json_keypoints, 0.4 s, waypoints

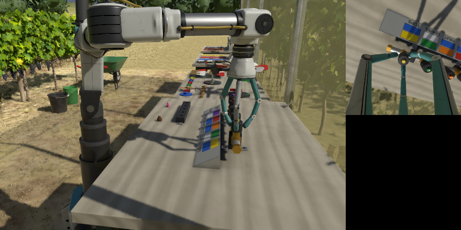R 463 -556 98, 0 0 -100, 53 85 0, 35, tips 0 -25 198, 20 12 199, -21 12 199. Base. Camera 103 -1269 387, 21 93 -31, 98 -22 0
{"arm": {"points": [463.4, -556.9, 218.5, 448.3, -580.0, 98.5, 477.5, -533.0, 98.5], "thumb": [0.0, -24.9, 198.3], "index": [20.3, 11.9, 199.3], "middle": [-20.7, 11.6, 199.4]}, "base": [0.0, 0.0, 0.000]}

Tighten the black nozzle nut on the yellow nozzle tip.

{"arm": {"points": [462.8, -556.8, 218.7, 475.3, -583.9, 98.7, 450.5, -529.6, 98.7], "thumb": [0.0, -25.9, 199.3], "index": [21.9, 12.8, 199.3], "middle": [-23.3, 13.5, 199.4]}, "base": [-0.1, 0.2, 0.000]}
